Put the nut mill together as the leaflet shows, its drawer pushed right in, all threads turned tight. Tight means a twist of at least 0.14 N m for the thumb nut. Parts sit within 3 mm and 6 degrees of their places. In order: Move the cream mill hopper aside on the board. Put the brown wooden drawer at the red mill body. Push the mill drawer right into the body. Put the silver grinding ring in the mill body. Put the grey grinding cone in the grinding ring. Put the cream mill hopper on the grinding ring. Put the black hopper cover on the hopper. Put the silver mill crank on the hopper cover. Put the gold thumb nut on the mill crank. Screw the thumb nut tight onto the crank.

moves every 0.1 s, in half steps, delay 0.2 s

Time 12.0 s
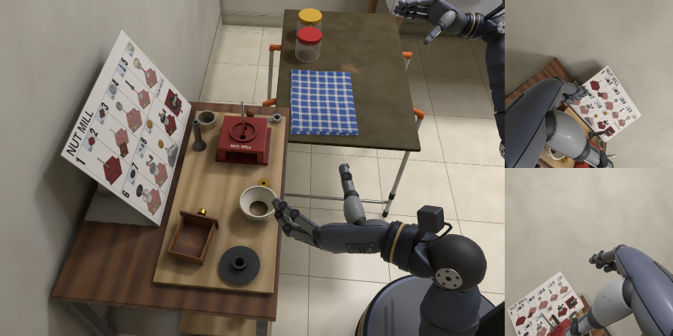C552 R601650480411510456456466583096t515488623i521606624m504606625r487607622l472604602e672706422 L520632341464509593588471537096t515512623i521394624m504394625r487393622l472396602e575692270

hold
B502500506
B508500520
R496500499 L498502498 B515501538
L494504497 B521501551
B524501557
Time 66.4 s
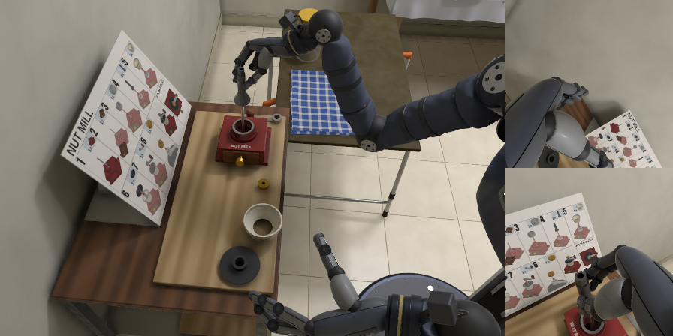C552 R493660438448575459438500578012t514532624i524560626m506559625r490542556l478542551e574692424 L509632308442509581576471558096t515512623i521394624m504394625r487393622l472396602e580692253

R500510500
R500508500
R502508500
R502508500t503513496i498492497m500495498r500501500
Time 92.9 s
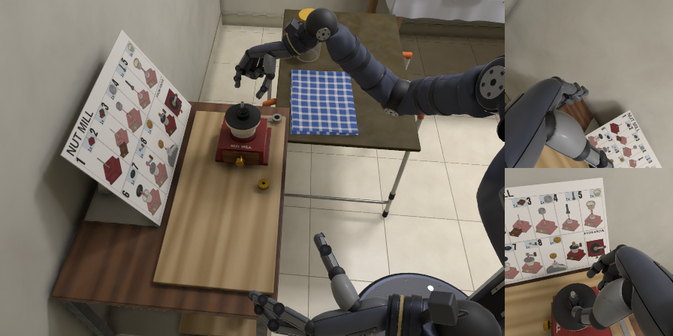C552 R496669443462579452420499560031t515515625i515579626m506543574r490540566l479539559e594686449 L509632308442509581576471558096t515512623i521394624m504394625r487393622l472396602e580692253

hold
Rt500498501i501504501m500500505
Rt500489501i503513501m499502521
Rt500480500i505520500m498522542
Rt500477498i506519499m500555544
Rt500484497i506512498m501553527
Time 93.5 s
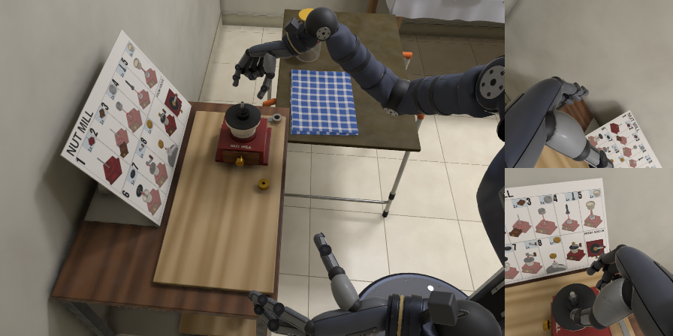C552 R496669443463579452420499560043t515508626i517588627m506543589r490540566l479539559e594686450 L509632308442509581576471558096t515512623i521394624m504394625r487393622l472396602e580692253

Ri504507498m502536508
Ri502504499m501517500
hold
hold
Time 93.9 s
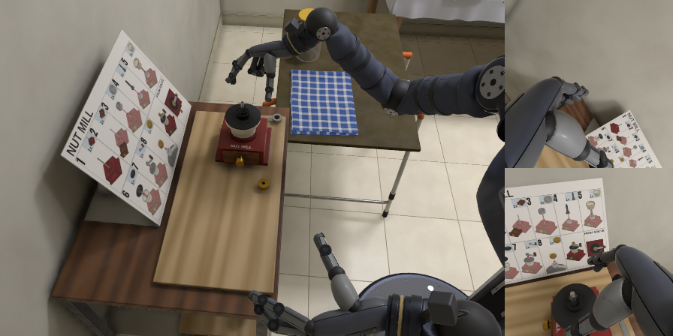C552 R496669443463579452420499560096t515489623i524604625m506600626r490540566l479539559e594686450 L509632308442509581576471558096t515512623i521394624m504394625r487393622l472396602e580692253

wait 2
R503506506500504500500t500513501i500490501m500493499
R506514513500508500500t500518501i500485501m500488499
R511526525498516502500t500516501i500487500m500489500
R515538536496524502500t500514500i500489500m500487500
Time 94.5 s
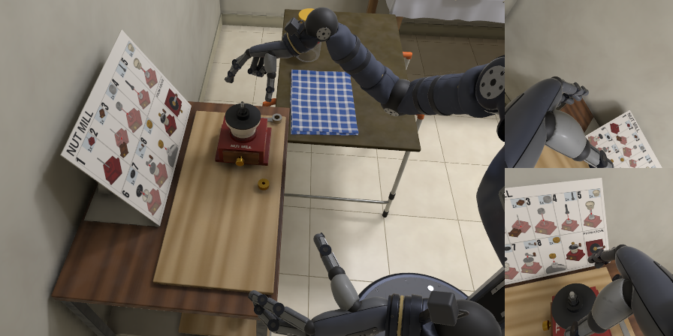C552 R496670443462579452421499561096t515491623i524603625m506604626r490540566l479539559e594687449 L509632308442509581576471558096t515512623i521394624m504394625r487393622l472396602e580692253

R520544544494530503500t500513500i500488500m500488500
R524546543495534505500t500512500i500487500m500488500
R524546541497534504500t500509500i500488500m500488500
R523546537497534504500t500502500i500495500m500489500
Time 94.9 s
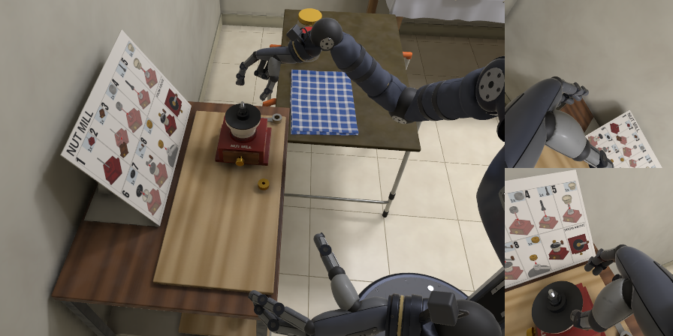C552 R499677451453577457432499573059t515512624i524585625m506587625r490540566l479539559e601692446 L509632308442509581576471558096t515512623i521394624m504394625r487393622l472396602e580692253

R520544532497536504500t500501500i500496500m500495500
R516546528497536504500t500498500i500499500
R509548523499534506500t500503500i500497500m500499500r500500499l500500499
R504550518499532504500t500502500i500499500m500498500r500501500l500500501
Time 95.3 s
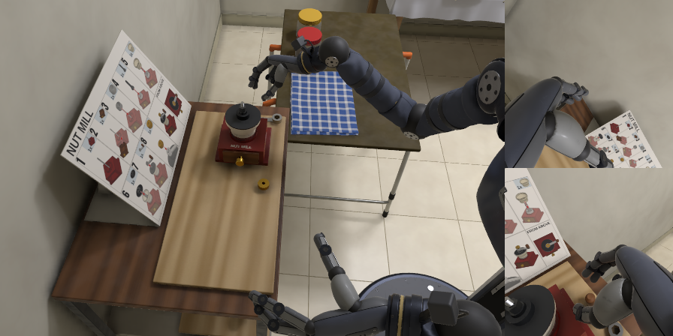C552 R504687460440574469454500589040t515519624i524574625m506574625r490540566l479539559e608700438 L509632308442509581576471558096t515512623i521394624m504394625r487393622l472396602e580692253

R495552511499528504500t500503500i500498500l501500500
R489550506499520504500t500504500i500498500m500497500r500500498l500500498
R488540500500510502500t500501500i500499500m500499500r500499500l501500500e499508478
R490526497i500501500l500500501
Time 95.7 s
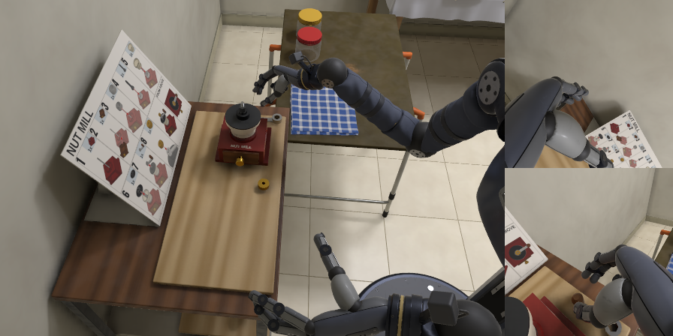C552 R504698465432571483476500597037t515521624i524572625m506573625r490541566l479539560e610705427 L509632308442509581576471558096t515512623i521394624m504394625r487393622l472396602e580692253

R496512499m500501500r500500501
Rt500499500
R500500500
hold
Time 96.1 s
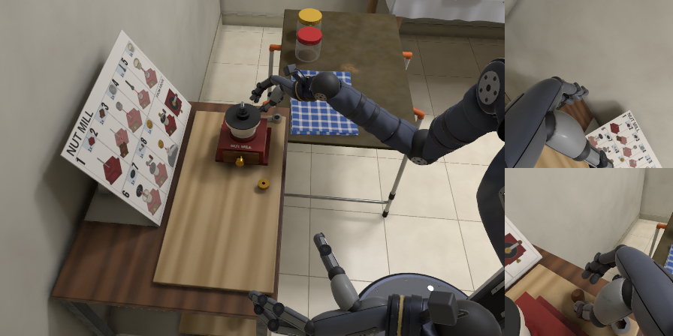C552 R502704465430570486480500598035t515522624i524572625m506572625r490540566l479539560e610707424 L509632308442509581576471558096t515512623i521394624m504394625r487393622l472396602e580691253

R498500500
R494506499
R490514499
R486524498
R485530496t500504500i500496500m500496500
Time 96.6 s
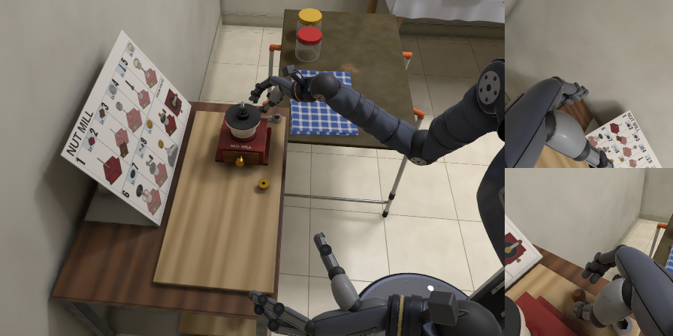C552 R501705464430570486480500598036t515521624i524572625m506572625r490540566l479539560e609707424 L509632308442509581576471558096t515512623i521394624m504394625r487393622l472396602e580692253

R487526496t500512500i500488500m500488500
R490520497i500488500m500488500
Ri500495500m500493500
Rt500503499i499499499m500500499l500500499
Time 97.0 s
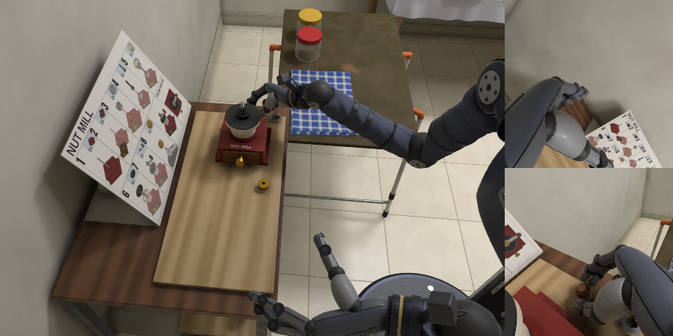C552 R498711464430570486480500598021t515528624i524565626m506565625r490540566l479539560e608707422 L509632308442509581576471558096t515512623i521394624m504394625r487393622l472396602e580692253

R500502500t501510497i499496498m500498498r500500497l500500497
Rt502516495i498492497m500495497
Rt501514495r500500497l501500497
Rt501516495i499490497m499492497r500500497l501501498
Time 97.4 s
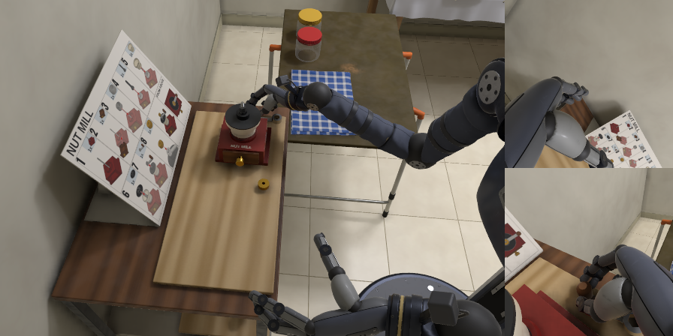C552 R498712464430570486480500598018t515530624i524564625m506563625r490540564l479539558e608707421 L509632308442509581576471558096t515512623i521394624m504394625r487393622l472396602e580692253

Rr500500497l501501498
Rr500500497l500500498
R500498500r500500497l500500498
R500486500
R500470500m500493498r500501498l500501498
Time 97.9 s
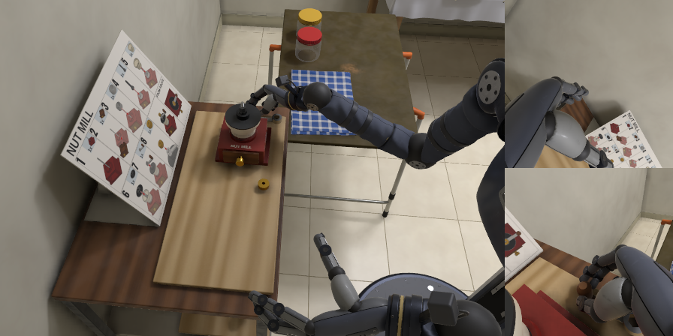C552 R498712464430570486480500598017t515531624i524563625m506562624r490540560l479540555e608707421 L509632308442509581576471558096t515512623i521394624m504394625r487393622l472396602e580692253

R500446498
R499428496e477488523
R497412494500498500500r499501499l500501499e467482528
R495402491500496500500e459478527
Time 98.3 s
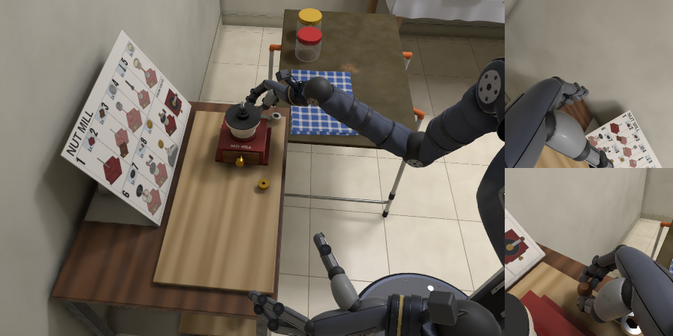C552 R498706464430570486480500598016t514531624i524562625m506562625r491541558l479541552e606707423 L509632308442509581576471558096t515512623i521394624m504394625r487393622l472396602e580692253

R492398485500490500500e456472532
R491400477500484500500t502516495r500501499e454468536
R488402471500476502500
R486406468499468504500
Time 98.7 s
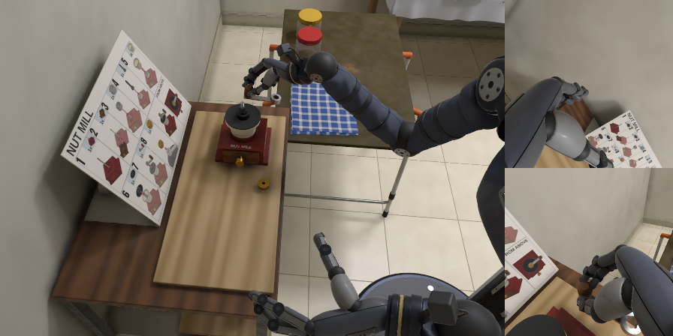C552 R496685461431570484477500597016t514531624i524562625m506562625r490541557l478542551e598702429 L509632308442509581576471558096t515512623i521394624m504394625r487393622l472396602e580691253

R483416462499466504500
R480430454499464504500
R477446449499464504500
R477458449498464502500
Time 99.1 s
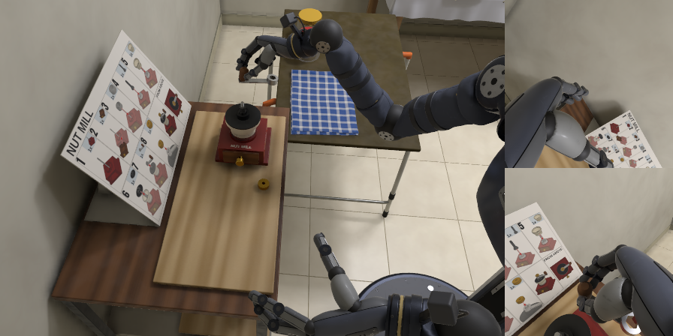C552 R493665454434569469457499590016t514531624i524562625m506562625r490542556l478542551e588694436 L509632308442509581576471558096t515512623i521394624m504394625r487393622l472396602e580692253

R477472449498464502500
R477484449499464504500
R477496449499464504500
R478504452497464504500
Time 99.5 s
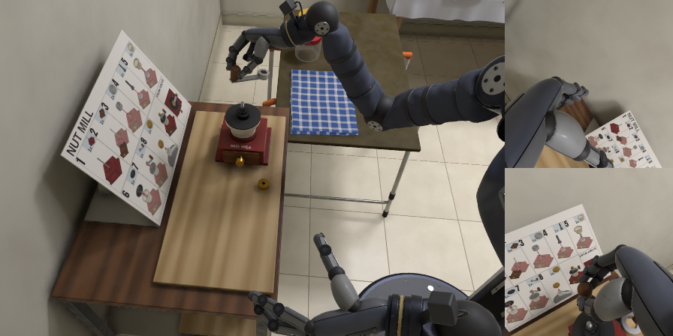C552 R489655441444567452434499575016t514531624i524562625m506562625r490542556l478542551e580688438 L509632308442509581576471558096t515512623i521394624m504394625r487393622l472396602e580691253

R478512456497464504500
R481518460498466502500
R486522468498470502500
R489522475496474502500
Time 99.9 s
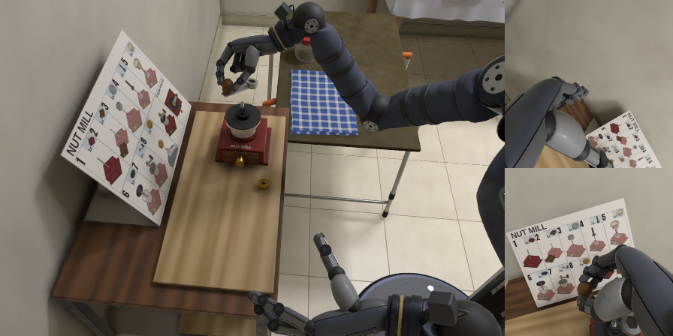C552 R484656430458565437416498554016t514531624i524562625m506562625r490542556l478542551e577687437 L509632308442509581576471558096t515512623i521394624m504394625r487393622l472396602e580691253

R492522485498482502500
R495518491500492500500
R499510494
Rt503516495i498491497r500501499
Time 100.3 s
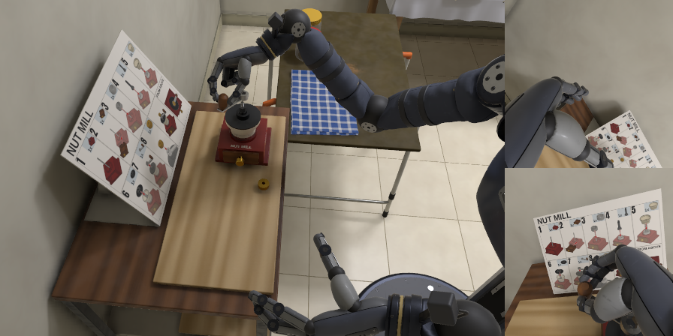C552 R482661424470563429407497536016t514531624i524562625m506562625r490542556l478542551e576687435 L509632308442509581576471558096t515512623i521394624m504394625r487393622l472396602e580691253

hold
hold
R500502500504500499500
R500504500508500499500
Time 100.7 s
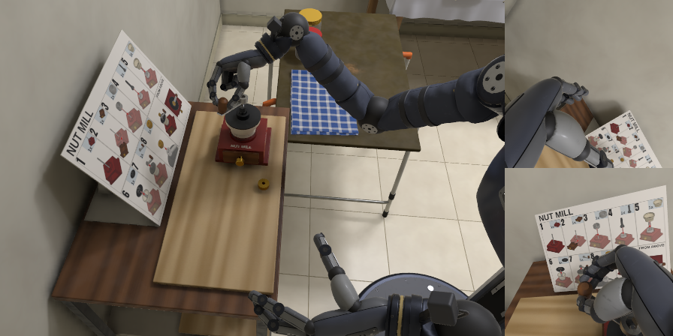C552 R482662423471563428407497536016t515531624i524562625m506562625r490543556l478542551e576687435 L509632308442509581576471558096t515512623i521394624m504394625r487393622l472396602e580691253

R502506500512500498500
R502508498514502498500
R502510498510502499500
R500512498506500499500
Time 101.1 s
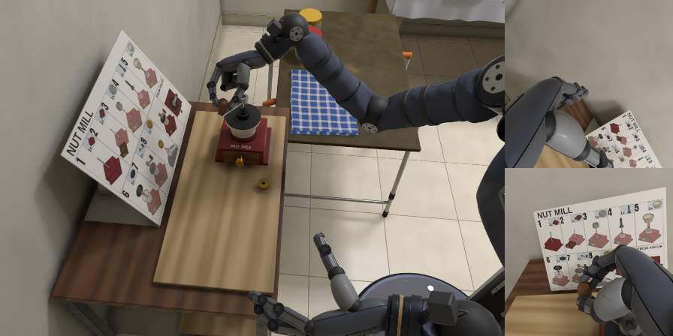C552 R482663423471567432407496535016t515531624i524562625m506562625r490543556l478542551e576687436 L509632308442509581576471558096t515512623i521394624m504394625r487393622l472396602e580691253

R500516500
R500518502
R502514502
R502510500
